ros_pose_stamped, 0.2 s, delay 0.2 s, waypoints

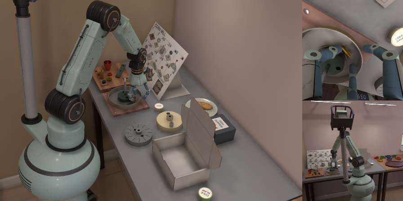R 434 103 55, 2 -1 -100, -34 -94 0, 54, tips 0 -35 147, 30 17 147, -30 18 147. Base. Camera -474 -962 1082, 55 58 -60, 74 -67 3
pose: {position: {x: 0.4342, y: 0.1029, z: 0.0553}, orientation: {x: 0.985, y: -0.173, z: 0.013, w: 0.002}}
gripper: {position: 0.0536}
thumb: {thumb_x: 0.0000, thumb_y: -0.0348, thumb_z: 0.1466}
index: {index_x: 0.0302, index_y: 0.0171, index_z: 0.1468}
middle: {middle_x: -0.0301, middle_y: 0.0176, middle_z: 0.1470}
base: {forward: 0.0000, left: 0.0000, turn_left: 0.000}

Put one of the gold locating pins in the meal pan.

pose: {position: {x: 0.4399, y: 0.1093, z: 0.0465}, orientation: {x: 0.991, y: -0.134, z: 0.005, w: -0.005}}
gripper: {position: 0.0537}
thumb: {thumb_x: 0.0000, thumb_y: -0.0349, thumb_z: 0.1466}
index: {index_x: 0.0304, index_y: 0.0171, index_z: 0.1468}
middle: {middle_x: -0.0303, middle_y: 0.0176, middle_z: 0.1470}
base: {forward: -0.0002, left: 0.0003, turn_left: 0.000}
